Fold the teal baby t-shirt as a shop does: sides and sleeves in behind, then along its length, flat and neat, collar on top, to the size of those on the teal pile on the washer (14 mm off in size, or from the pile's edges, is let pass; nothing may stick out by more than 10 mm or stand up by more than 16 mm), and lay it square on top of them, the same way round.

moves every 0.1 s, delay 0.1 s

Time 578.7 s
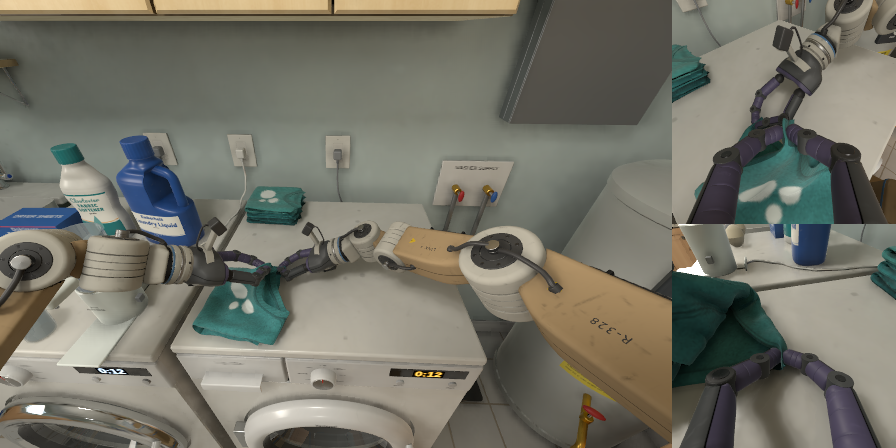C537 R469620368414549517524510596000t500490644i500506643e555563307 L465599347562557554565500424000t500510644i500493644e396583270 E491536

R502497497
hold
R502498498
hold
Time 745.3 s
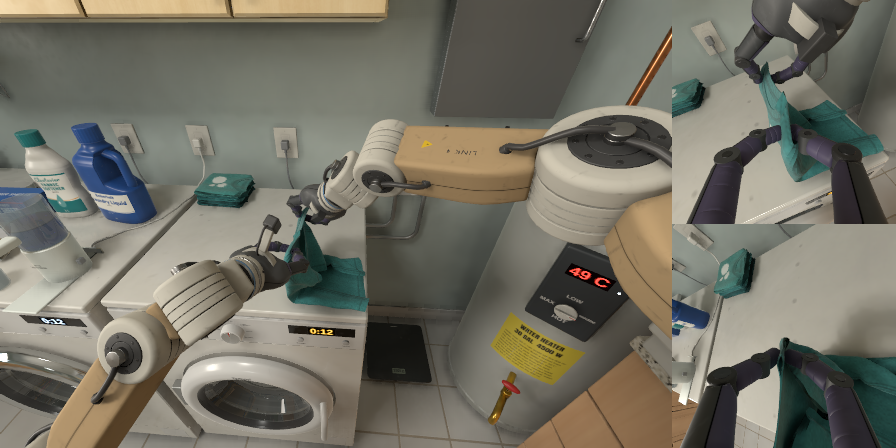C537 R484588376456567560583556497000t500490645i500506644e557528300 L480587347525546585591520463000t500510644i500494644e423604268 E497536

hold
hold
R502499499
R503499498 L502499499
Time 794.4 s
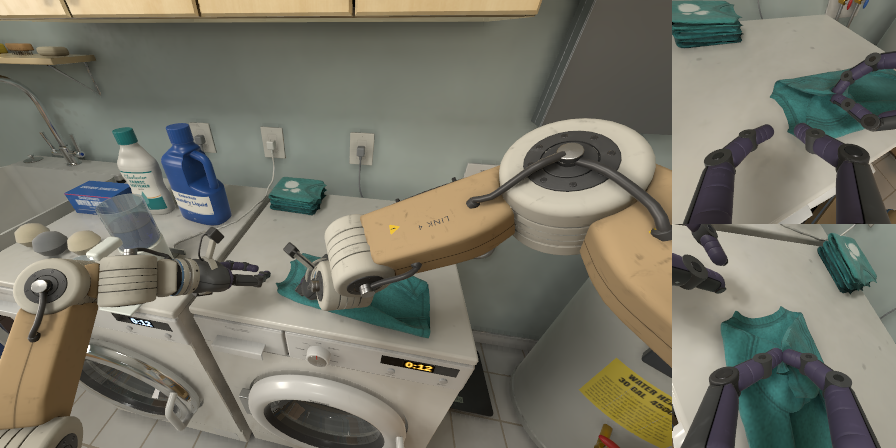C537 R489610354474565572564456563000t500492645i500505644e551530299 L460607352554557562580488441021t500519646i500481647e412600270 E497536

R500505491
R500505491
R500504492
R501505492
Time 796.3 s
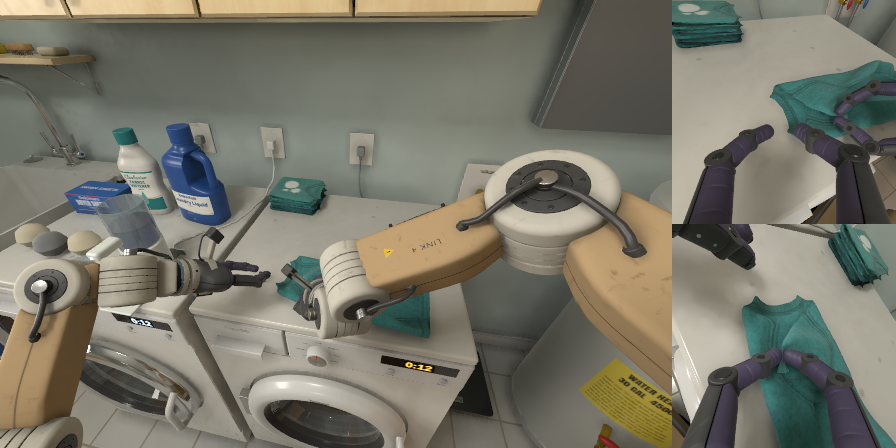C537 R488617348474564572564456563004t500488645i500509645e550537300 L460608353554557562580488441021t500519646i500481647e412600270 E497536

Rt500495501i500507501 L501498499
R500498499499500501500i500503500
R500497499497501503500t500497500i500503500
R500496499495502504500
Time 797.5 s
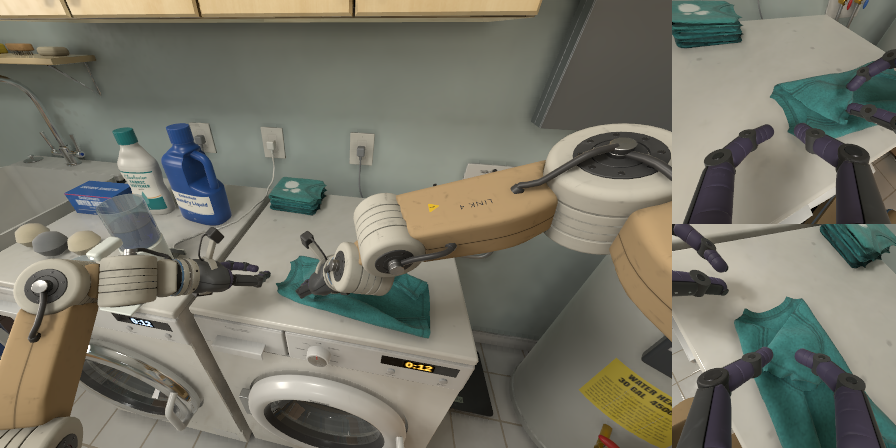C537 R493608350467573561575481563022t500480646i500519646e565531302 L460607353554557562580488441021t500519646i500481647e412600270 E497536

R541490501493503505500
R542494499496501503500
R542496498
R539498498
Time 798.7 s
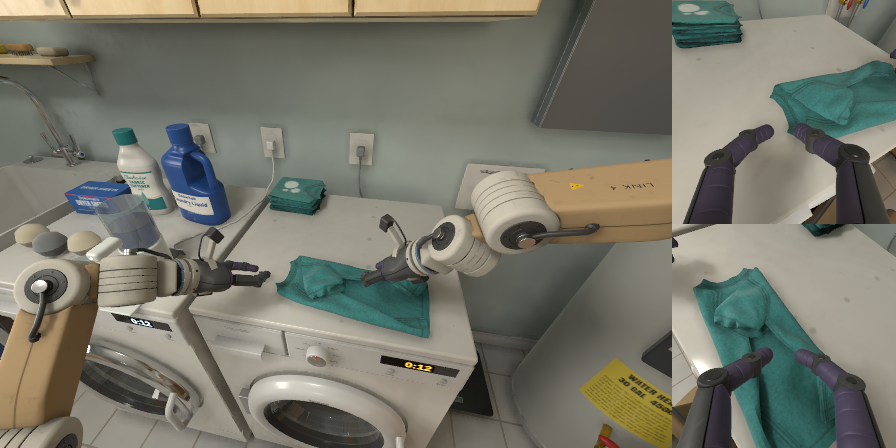C537 R522604349464575555579493561022t500480646i500519646e597529297 L460607353554557562580488441021t500519646i500481647e412600270 E497536

R485499498499504501500
R480500498499505501500
R480501499499505501500
R481501499500505501500
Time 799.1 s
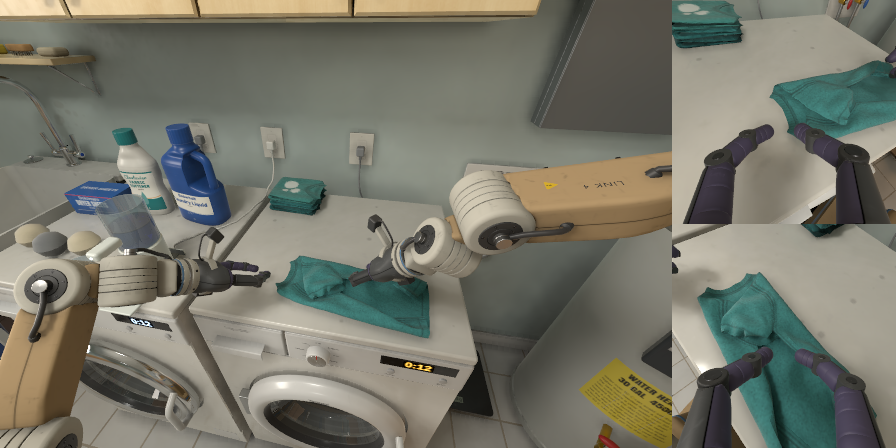C537 R516604349466575556582495557022t500480646i500519646e591529299 L460607353554557562580488441021t500519646i500481647e412600270 E497536

R482501499500505502500
R483502498500505502500
R484503498499505501500
R484504499499504501500
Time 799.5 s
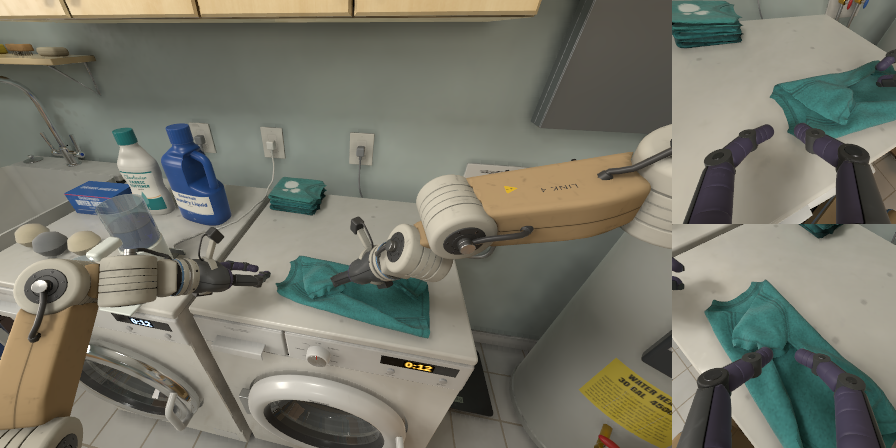C537 R508606349468575558586497551022t500480646i500519646e582530301 L460607353554557562580488441021t500519646i500481647e412600270 E497536

R484504500500504501500
R485506500500504501500
R486508499500504501500
R487510499500504501500
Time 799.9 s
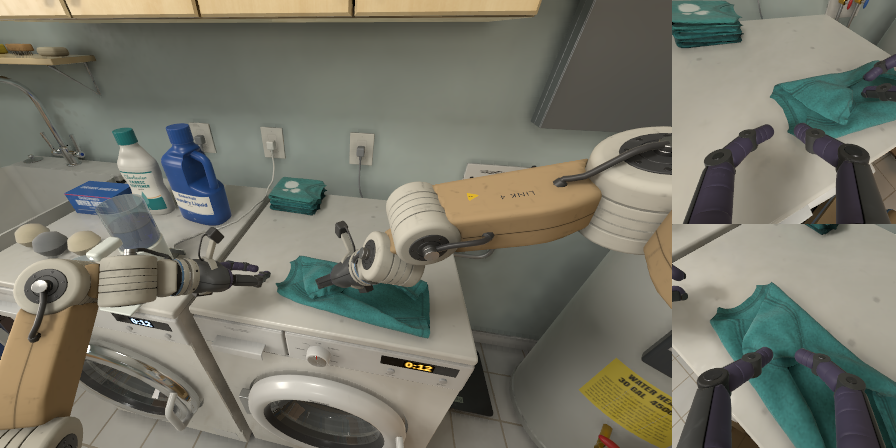C537 R502609350471575559589499546022t500480646i500519646e573532303 L460607353554557562580488441021t500519646i500481647e412600270 E497536

R488511500500503501500
R493507500
hold
R501499498
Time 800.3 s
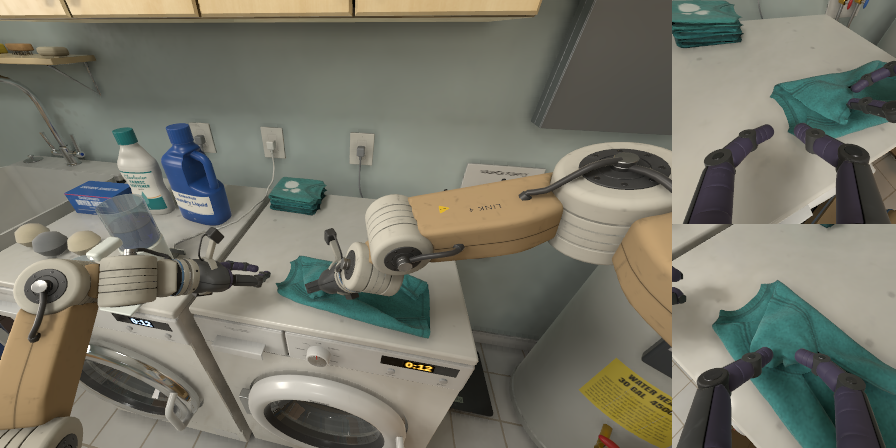C537 R498613350472575560590500543022t500480646i500519646e567536303 L460607352554557562580488441021t500519646i500481647e412600270 E497536

hold
R500499499
R497503499
R494507498500501501500
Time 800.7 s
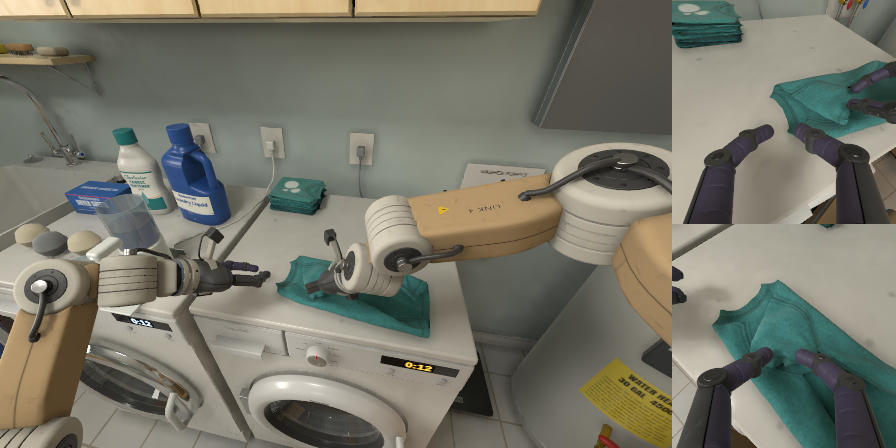C537 R497613350472575560590500543022t500480646i500519646e566536303 L460607353554557562580488441021t500519646i500481647e412600270 E497536

R495509498
R498508499
R501508499
R501506499t500501500i500499500
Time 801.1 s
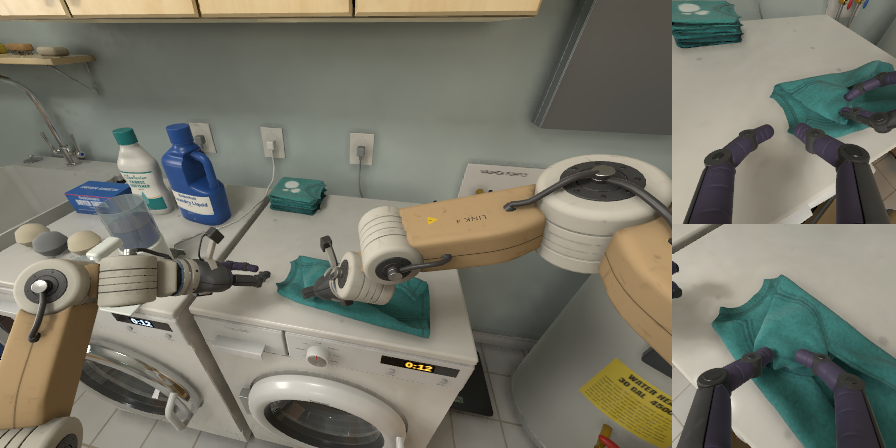C537 R495618350472575560591500542022t500480646i500519646e564539303 L460607353554557562580488441021t500519646i500481647e412600270 E497536

R501503499t500504498i500494498
R501501499t500508497i500489496
Rt500506498i500491497
Rt500503500i500496499
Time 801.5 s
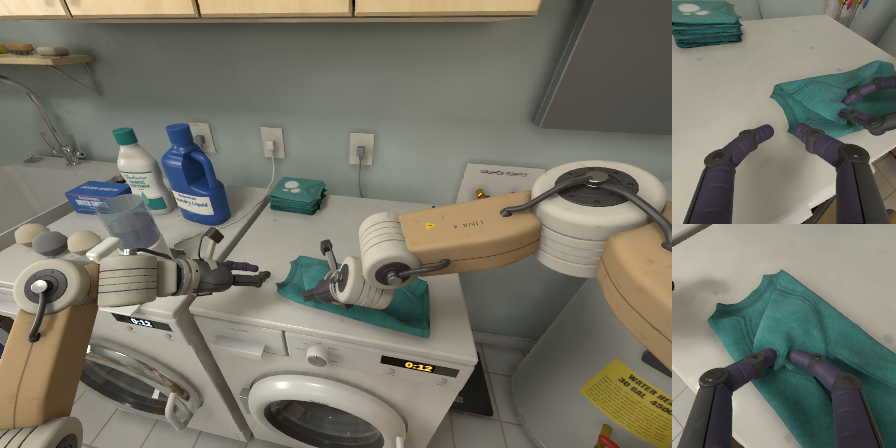C537 R495619350472575560591500542010t500486644i500512644e564540303 L460607353554557562580488441021t500519646i500481647e412600270 E497536

Rt500502500i500498500
R501499498t500503499i500496499
Rt500504499i500494499
R501499499t500508497i500488495
Rt500509497i500488495
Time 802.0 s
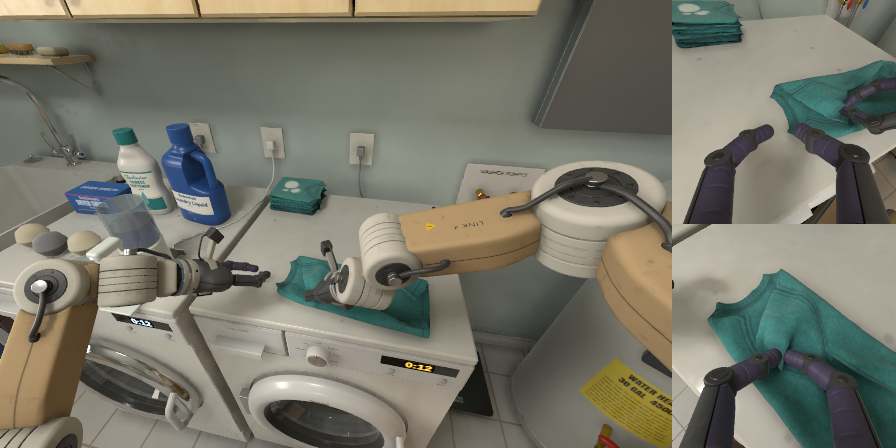C537 R495619350472575560591500542000t500490643i500507643e564540303 L460607353554557562580488441021t500519646i500481647e412600270 E497536

R501499499t500510496i500487494
Ri500486494
Rt500510496
Ri500485493
R501498499t500511496
Rt500511495
R501497499i500484493
Rt500511495i500484492
hold
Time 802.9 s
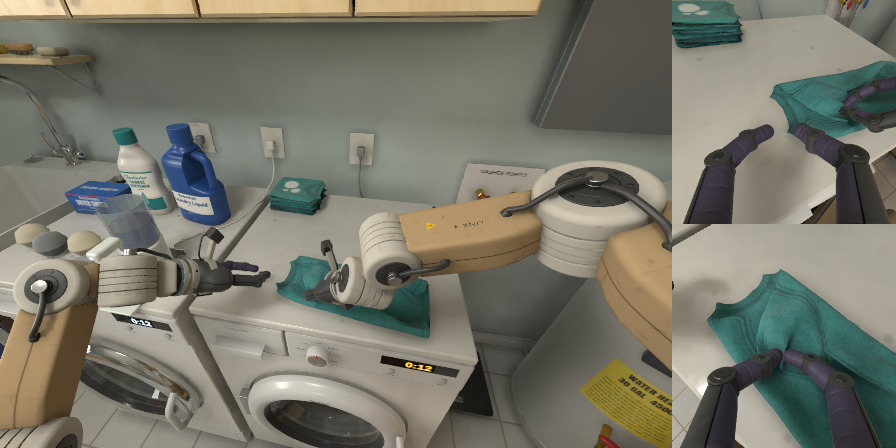C537 R495619350472575560591500542000t500491644i500507644e564540303 L460607353554557562580488441021t500519646i500481647e412600270 E497536

Rt500512495
hold
Ri500483492
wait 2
R501495500t500512494
R502491501
R503489501499499500500
R504490501
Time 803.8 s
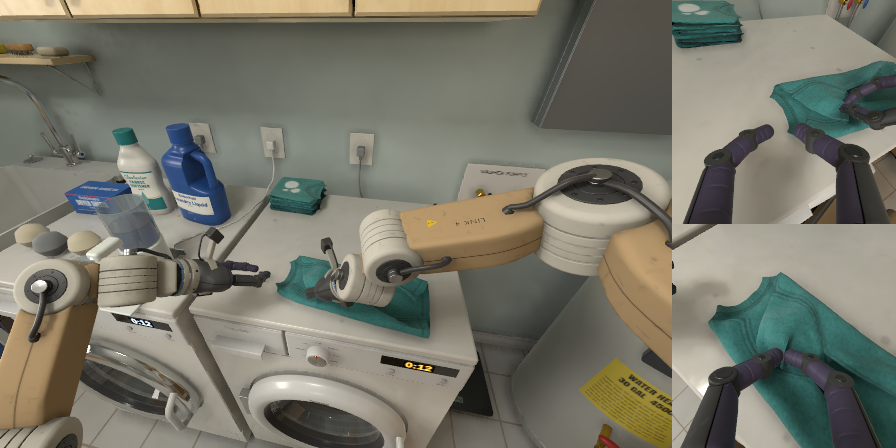C537 R496617350472575560591500542000t500491645i500507644e565539303 L460607352554557562580488441021t500519646i500481647e412600270 E497536

R504490501
R503490501
R503490501
R504490501
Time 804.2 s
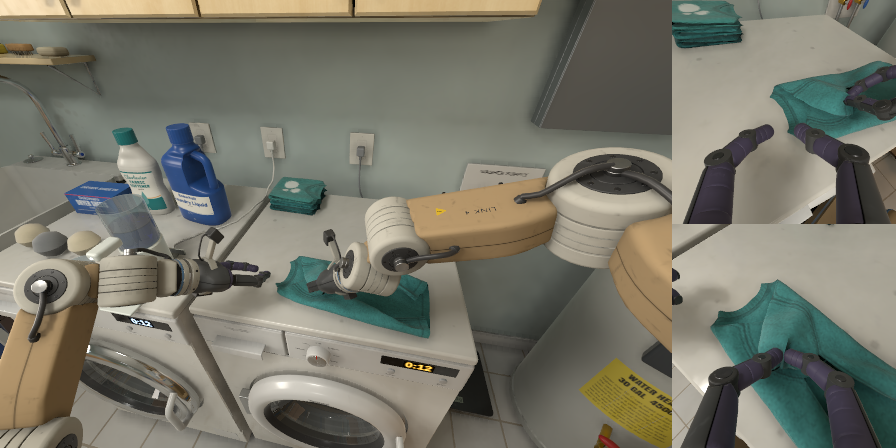C537 R497613351471576559590501543000t500491645i500507644e567536303 L460607352554557562580488441021t500519646i500481647e412600270 E497536

R504490501
R504490501
R504491500
R504491500
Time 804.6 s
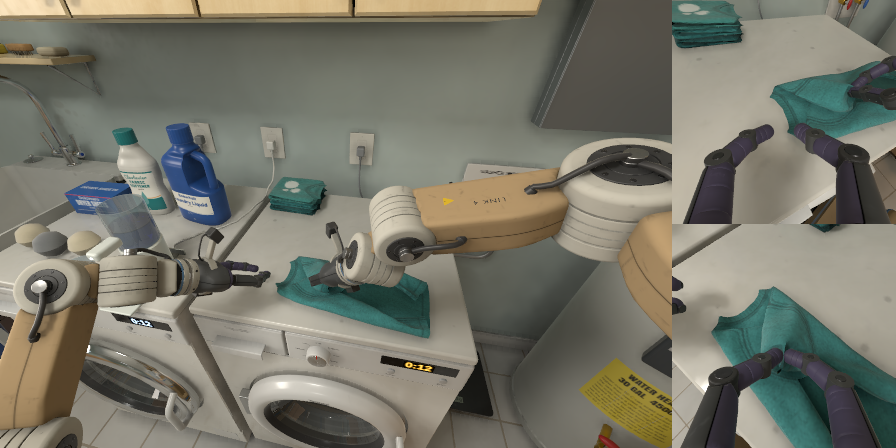C537 R498610352471575559590501543000t500491645i500507644e568534303 L460607352554557562580488441021t500519646i500481647e412600270 E497536

hold
hold
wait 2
R501498499
hold
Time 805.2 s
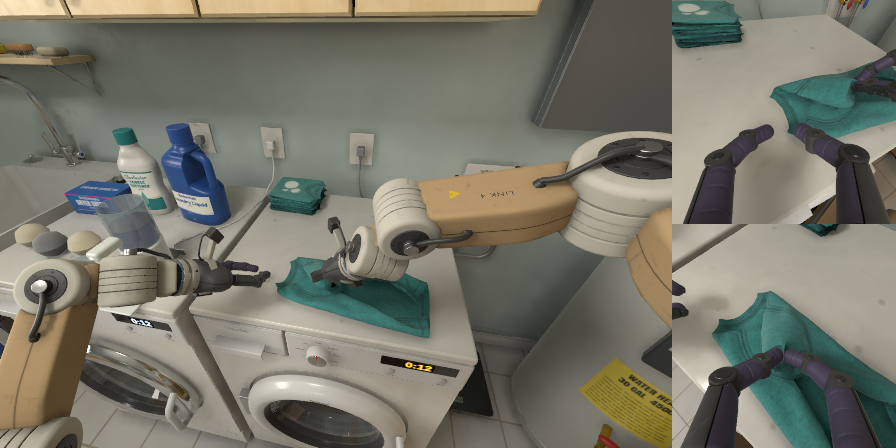C537 R499608352471576559590501543000t500491645i500507644e569533303 L460607352554557562580488441021t500519646i500481647e412600270 E497536

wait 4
R501500499501498498500
R501501499502495496500
R501501498503494496500
R501501498503494496500
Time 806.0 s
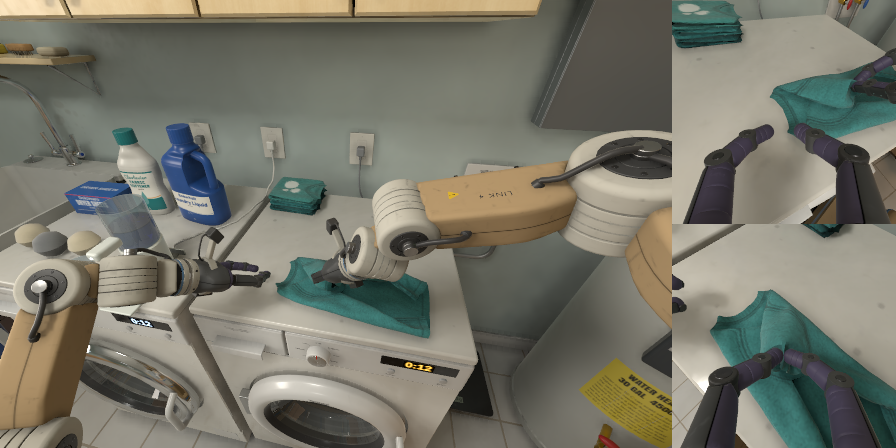C537 R499609352471575559588496548000t500491645i500507644e568533303 L460607352554557562580488441021t500519646i500481647e412600270 E497536

R501502499503495496500
R501502499502494496500
R500502499502494496500
R499501499502494496500
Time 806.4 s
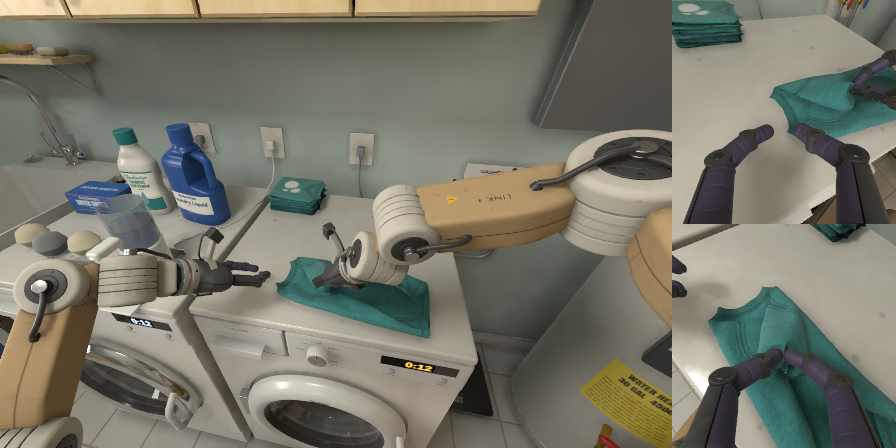C537 R499610352471575559584490554000t500491645i500507644e568533303 L460607352554557562580488441021t500519646i500481647e412600270 E497536

R496502499502494496500
R494502499502494496500
R493503499502494497500
R492504498502494497500
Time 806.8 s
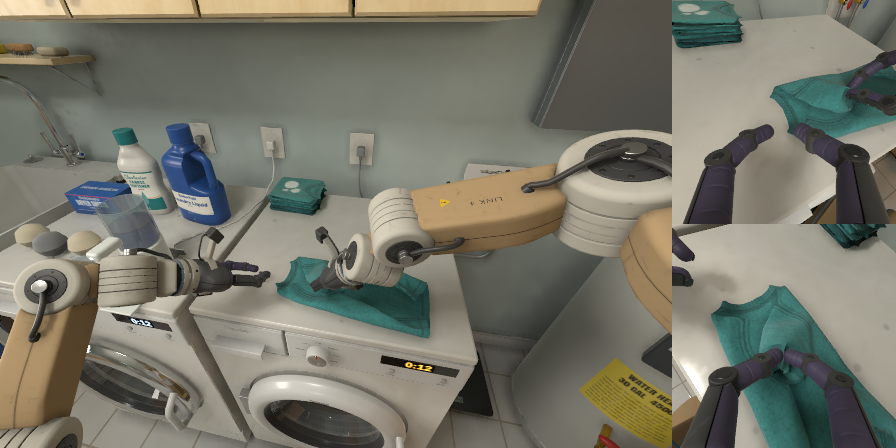C537 R496612353470575559577483561000t500491645i500507644e566533303 L460607353554557562580488441021t500519646i500481647e412600270 E497536

R492507496502496497500
R491509495
R495506496
hold
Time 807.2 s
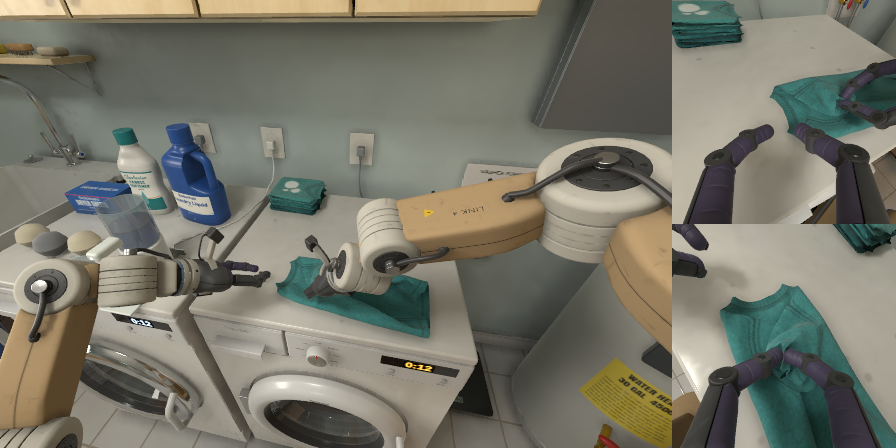C537 R493615352470575559574480564000t500491645i500507644e562535303 L460607352554557562580488441021t500519646i500481647e412600270 E497536

hold
R501498499500499500500
hold
hold
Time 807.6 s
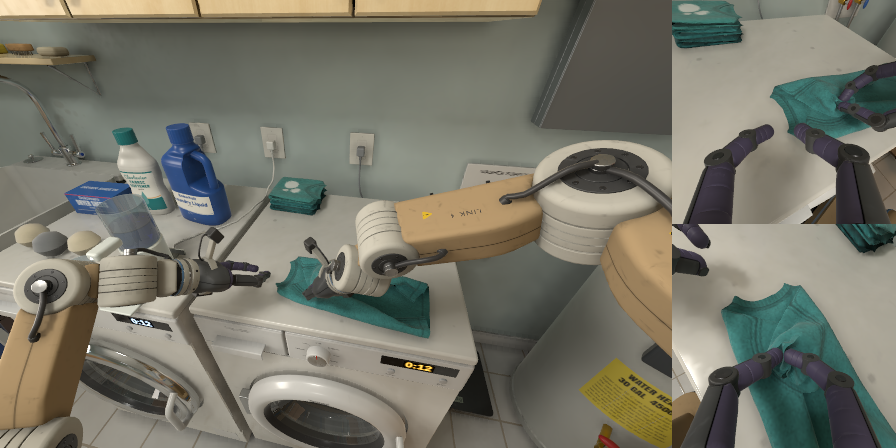C537 R493615352470575559574480564000t500491645i500507644e562535303 L460607352554557562580488441021t500519646i500481647e412600270 E497536

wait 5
R503496499499500501500 L508499491498495495500e500506493
R505494499498499503500 L515499482497490491500t500501500i500499500e500513484
R506492500498499504500 L518499478497488489500e501515480
R506492500497498504500 L519499479497489489500t500501500e506515479
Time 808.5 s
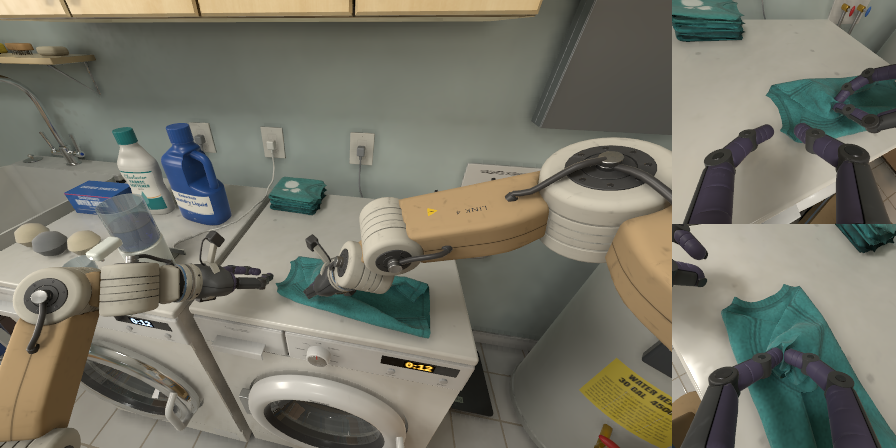C537 R494614352468575557574483565000t500491645i500507644e566534303 L464607348553555565584480449021t500519646i500481647e412604265 E497536

R506493500497498503500 L518500481496489489500e527518479
R506494500497499503500 L517500483496489489500t500501500i500499500e546520478
R505494501498499503500 L516500484496488489500e547519476
R505493501498498503500 L515501485496488489500t500501500e539515473
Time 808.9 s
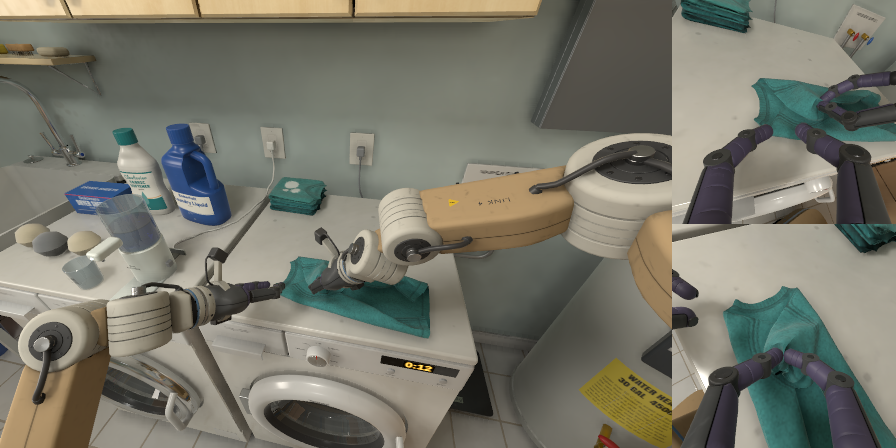C537 R496612352463576553574489567000t500491645i500507644e571534303 L471608341550550570586463465023t500520646i500480647e426612255 E497536

R504493501497498504500 L514500487497488489500e534512470
R503493501497499504500 L515500489497488489500t500501500i500499500
R503493501497499503500 L515500491497488489500
R503493501498498503500 L513500493497488489500t500501500i500498500e523505463
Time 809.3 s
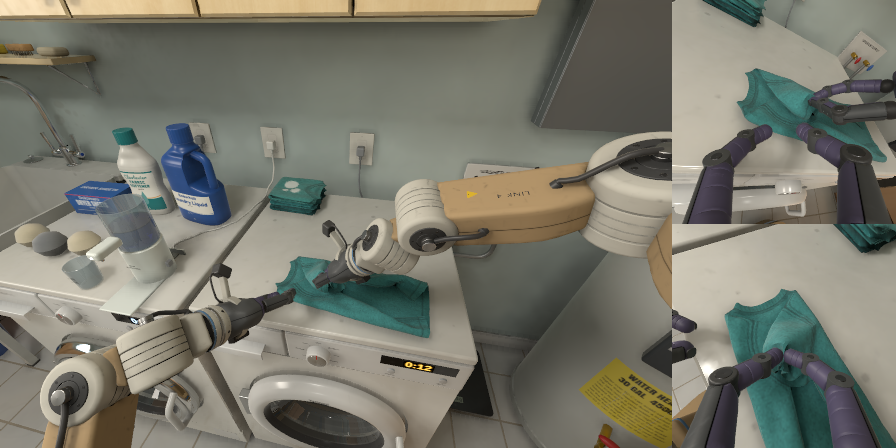C537 R497609353458576550573495569000t500491645i500507644e575533303 L476609337546547576583448482025t500521646i500479647e440616241 E497536

R503494501498498503500 L511500494497488489500e512503467
R503494502497499503500 L510501494497488489500t500501500e503502473
R503494502497498503500 L509502494497488489500e501501481
R502494501498498503500 L508504494497488490500e499501490
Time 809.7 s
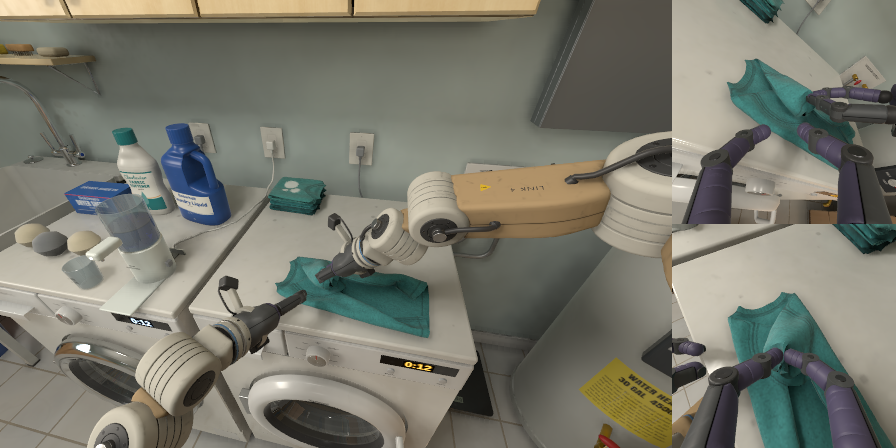C537 R498607354454576546571500570000t500491645i500507644e578533303 L481609335541545579577436497028t500522646i500478647e443617232 E497536

R502496500499499502500 L505503496e492501500
L501502498500496499500e483502508
L499499500500498500500t500501500i500499500e480502512
R500497500499500501500 L503500499499496496500e495500507
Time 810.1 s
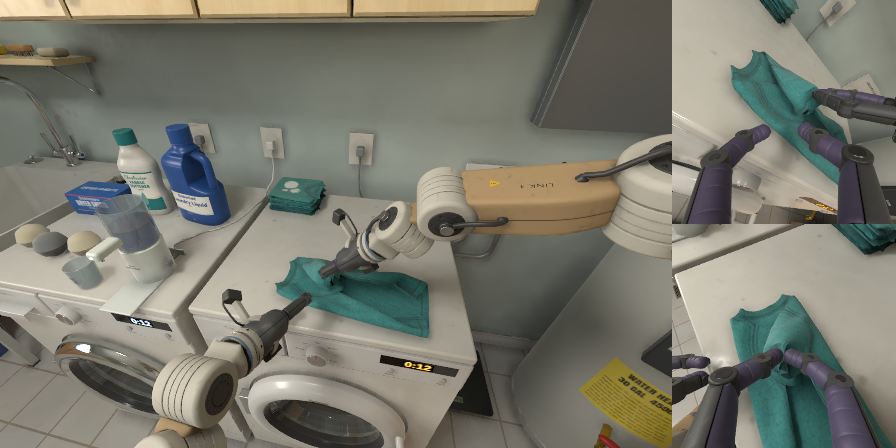C537 R499606354451575544570503571000t500491645i500507644e580533302 L483611334536544582570429507028t500523646i500478647e438618231 E497536

R501495501498499503500 L506502497498492492500
L506502496498493494500
L503500498499497498500
hold
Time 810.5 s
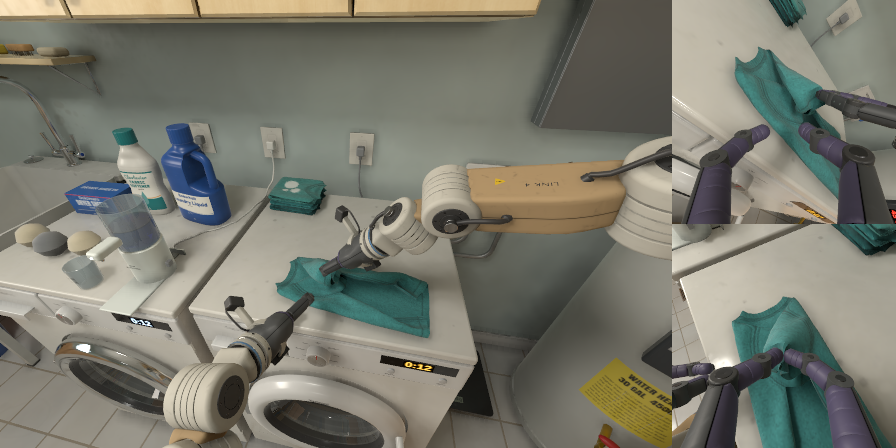C537 R499605355449575542569506572000t500491645i500507644e581533302 L485612333533543584564424514030t500524646i500477647e442617230 E497536

hold
hold
hold
hold
R499498499 L499498498
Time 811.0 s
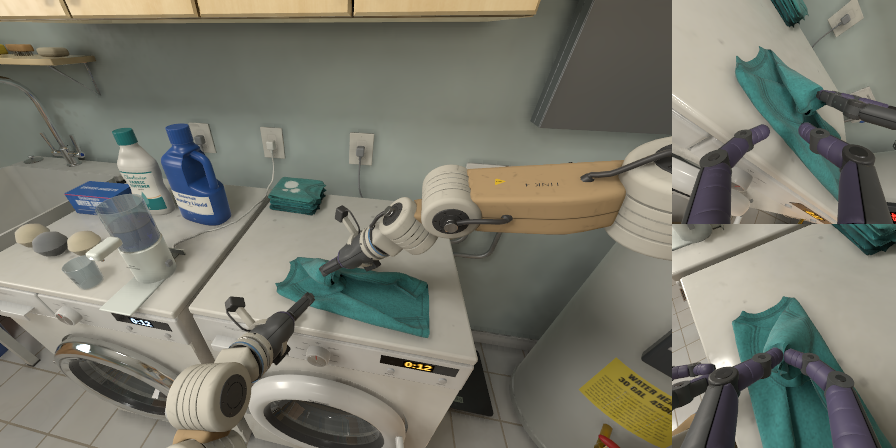C537 R499605355449575542569506572000t500491645i500507644e581533302 L485612333533544584564424515030t500524646i500477647e442617230 E497536

hold
hold
L500499499
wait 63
Ri500482491
hold
hold
R499500498500501500500
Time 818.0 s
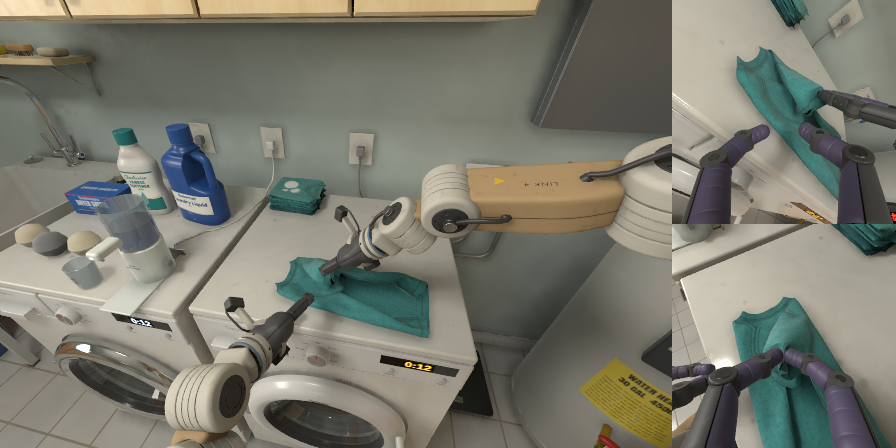C537 R499605355449575542569506572000t500491645i500507645e581533302 L484612333533544584564424515030t500524646i500477647e442617230 E497536

R498502497499503500500
R497505496499506501500
R497506496499508502500
R497506495498508502500
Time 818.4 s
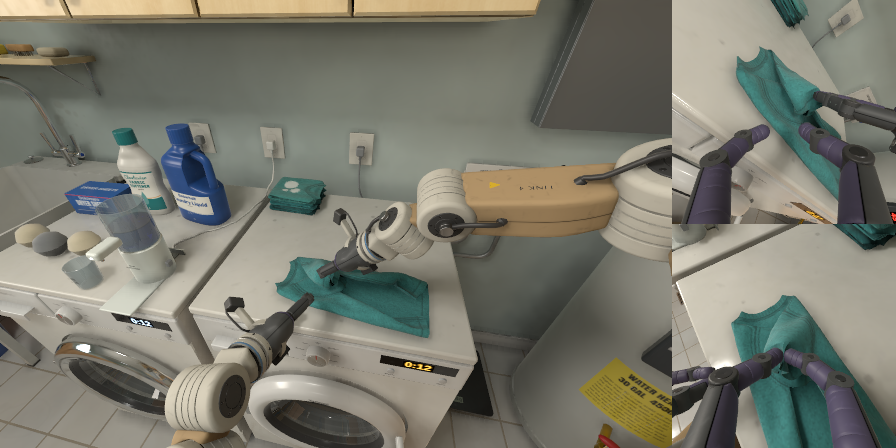C537 R498607354451575545574509566000t500491645i500507645e580535303 L484612333533544584564424515030t500524646i500477647e442617230 E497536

R498505496498508501500
R499505498499508501500
R500504499499508501500
R502503499499508502500
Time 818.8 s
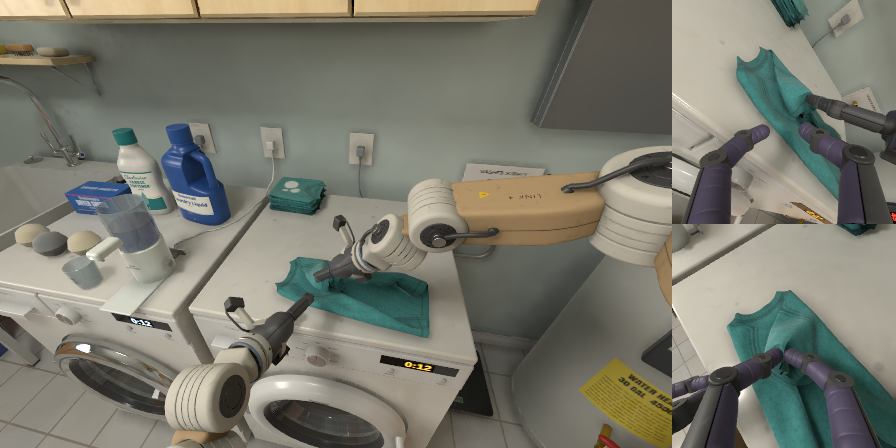C537 R497610353455575548580511559000t500491645i500507645e578536303 L484612333533544584564424515030t500524646i500477647e442617230 E497536

R503502498498508502500
R503502498498508502500
R503503498499508501500
R504505498499508501500
